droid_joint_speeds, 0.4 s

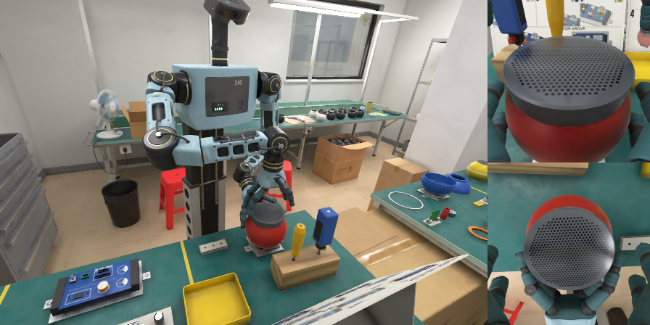R joints 62 24 -73 96 65 -96 171, 453 -56 169, 0 0 -100, -26 -97 0, 112, tips 19 -76 124, 19 73 126, -19 73 126, -19 -74 125. L joints 0 12 -62 98 -62 -49 167, 431 -52 99, 92 -25 -31, -26 -97 0, 112, tips 19 73 126, 19 -71 127, -19 -73 127, -19 72 127. Torso joints 914. Base. Camera 897 -499 614, -72 54 -43, 58 81 4

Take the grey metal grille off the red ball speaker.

[-0.06, -0.01, -0.04, -0.05, -0.06, 0.08, -0.03, 0.00, 0.000, -0.007, -0.002, 0.000, 0.014, -0.007, 0.000, 0.014, -0.007, 0.000, -0.012, -0.006, 0.00, 0.00, 0.00, 0.00, 0.00, 0.00, 0.00, 0.08, 0.000, -0.031, 0.011, 0.000, 0.016, 0.008, 0.000, -0.007, -0.004, 0.000, 0.005, -0.002, 0.000, 0.000, 0.000, 0.000]
